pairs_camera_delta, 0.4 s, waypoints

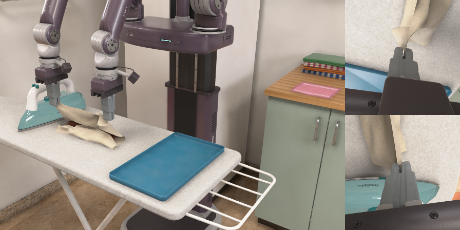R -396 -46 1235, -1 93 38, -48 33 -81, 2. L -196 2 1127, -3 93 38, 48 -32 82, 2. Base. Camera 1425, 1 -92 -38

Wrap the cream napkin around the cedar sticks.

R: position x=+47 y=-39 z=+80 rotation rx=+0.5 ry=+0.0 rz=-0.2 grip=+3 | L: position x=+49 y=-41 z=+79 rotation rx=+0.4 ry=+0.2 rz=-0.4 grip=+3 | base forward=+0 left=+0 turn_left=+0.0
